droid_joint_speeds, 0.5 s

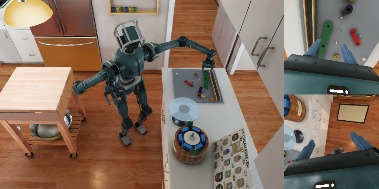R joints 129 77 -84 110 -80 107 -125, 390 -381 372, 42 0 -91, -32 -94 -15, 110. L joints 112 70 -112 68 101 -89 -50, 476 541 159, 5 -6 -100, -72 -69 0, 64. Torso joints 454. Base. Camera 1277 -893 1507, -53 43 -73, 64 77 0

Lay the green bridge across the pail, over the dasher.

[0.00, 0.00, 0.00, 0.00, 0.00, 0.00, 0.00, 0.00, -0.39, 0.09, 0.02, -0.25, 0.13, 0.35, -0.47, 0.57, 0.000, 0.000, 0.000, 0.000]
